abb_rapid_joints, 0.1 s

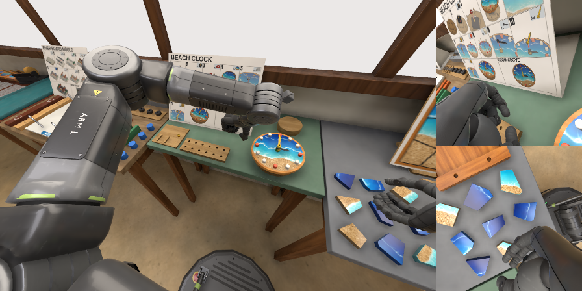R joints 93 74 -70 130 -90 88 31, 436 -271 899, 71 34 -61, -55 -26 -79, 20, tips 15 30 125, 21 65 125, 4 65 125, -13 65 121, -27 67 109. L joints 116 23 -107 103 73 -101 128, 529 128 870, 2 2 -100, -62 -79 -3, 6, tips 18 -31 106, 18 -63 108, 6 -43 74, -10 -42 65, -22 -40 58. Torso joints 175. Base. Camera 159 30 1253, 59 29 -75, 37 -93 -7
T_ROB_R: MoveAbsJ [93.3,74.0,-69.9,130.5,-90.3,88.4,30.6], vmax, fine, tool0;
T_ROB_R: g_MoveTo 20.2;
T_ROB_R: Set_thumb [15.4,29.5,124.6];
T_ROB_R: Set_index [21.1,64.7,125.0];
T_ROB_R: Set_middle [4.5,64.7,124.9];
T_ROB_R: Set_ring [-12.8,64.9,121.1];
T_ROB_R: Set_little [-27.2,66.6,109.1];
T_ROB_L: MoveAbsJ [116.4,23.0,-106.9,102.7,72.6,-101.4,128.4], vmax, fine, tool0;
T_ROB_L: g_MoveTo 6.5;
T_ROB_L: Set_thumb [17.5,-31.4,106.1];
T_ROB_L: Set_index [18.0,-62.8,107.8];
T_ROB_L: Set_middle [6.3,-43.1,73.9];
T_ROB_L: Set_ring [-9.9,-41.5,64.7];
T_ROB_L: Set_little [-21.9,-39.7,58.3];
Set_torso [175.3];
Set_base [0.0,0.0,0.0];

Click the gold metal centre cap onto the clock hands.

T_ROB_R: MoveAbsJ [93.3,74.0,-69.9,130.5,-90.2,88.5,30.6], vmax, fine, tool0;
T_ROB_R: g_MoveTo 20.6;
T_ROB_R: Set_thumb [15.3,29.2,124.8];
T_ROB_R: Set_middle [4.5,65.0,124.6];
T_ROB_R: Set_ring [-12.8,64.8,121.1];
T_ROB_R: Set_little [-27.0,67.0,109.0];
T_ROB_L: MoveAbsJ [117.4,34.0,-109.7,110.3,66.8,-95.7,120.4], vmax, fine, tool0;
T_ROB_L: g_MoveTo 6.8;
T_ROB_L: Set_thumb [18.3,-30.7,106.0];
T_ROB_L: Set_index [18.0,-62.7,107.7];
T_ROB_L: Set_middle [6.3,-43.3,73.5];
T_ROB_L: Set_ring [-9.9,-40.6,65.4];
T_ROB_L: Set_little [-20.9,-39.7,59.3];
Set_base [0.1,0.0,0.0];
